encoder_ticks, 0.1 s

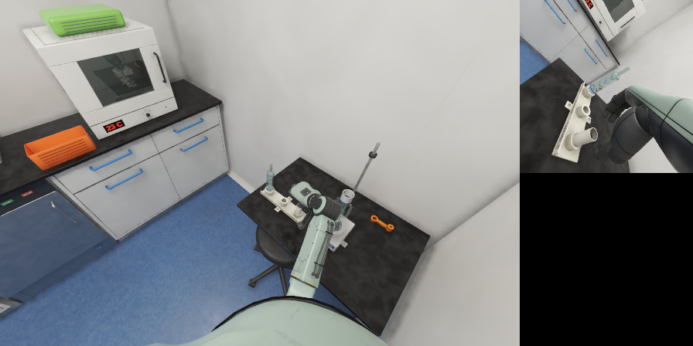R joints 2 13 97 30 -68 -62, 687 80 117, 38 -5 -92, 57 80 19, 55, tips 20 19 148, 31 93 150, 8 93 150, -13 48 80. Torso joints 642. Base. Camera 104 31 883, 64 27 -72, 39 -92 0
2074,2199,3150,2393,1276,1339,55,20,19,148,31,93,150,8,93,150,-13,48,80,642,0,0,2048

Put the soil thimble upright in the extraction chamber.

2075,2197,3141,2396,1285,1332,54,20,20,148,31,93,150,8,92,150,-14,48,80,642,0,0,2048
